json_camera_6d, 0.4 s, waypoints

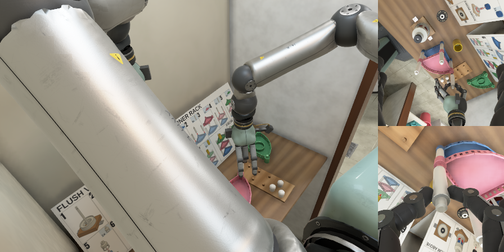R 189 105 892, 11 76 64, 8 64 -77, 13, tips 0 -17 144, 23 78 144, 0 14 146, -23 78 144. L -127 -26 645, 12 76 64, -9 -63 77, 126, tips 0 76 145, 23 -74 147, 0 -74 147, -23 -74 147. Base. Camera 916, -12 -76 -64
{"right": {"position": [0.189, 0.105, 0.892], "rotation": [0.990, -0.139, -0.010, 0.082, 0.638, -0.766], "gripper": 0.013, "thumb": [0.000, -0.017, 0.144], "index": [0.023, 0.078, 0.144], "middle": [0.000, 0.014, 0.146], "ring": [-0.023, 0.078, 0.144]}, "left": {"position": [-0.127, -0.026, 0.645], "rotation": [-0.988, 0.154, 0.005, -0.094, -0.631, 0.770], "gripper": 0.126, "thumb": [0.000, 0.076, 0.145], "index": [0.023, -0.074, 0.147], "middle": [0.000, -0.074, 0.147], "ring": [-0.023, -0.074, 0.147]}, "base": [0.000, 0.000, 0.000]}

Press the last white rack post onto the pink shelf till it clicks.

{"right": {"position": [0.189, 0.111, 0.900], "rotation": [0.990, -0.139, -0.010, 0.082, 0.637, -0.767], "gripper": 0.000, "thumb": [0.000, 0.006, 0.133], "index": [0.023, 0.078, 0.145], "middle": [0.000, -0.019, 0.127], "ring": [-0.023, 0.078, 0.145]}, "left": {"position": [-0.127, -0.026, 0.645], "rotation": [-0.988, 0.154, 0.016, -0.086, -0.631, 0.771], "gripper": 0.126, "thumb": [0.000, 0.076, 0.145], "index": [0.023, -0.074, 0.147], "middle": [0.000, -0.074, 0.147], "ring": [-0.023, -0.074, 0.147]}, "base": [0.000, 0.000, 0.000]}
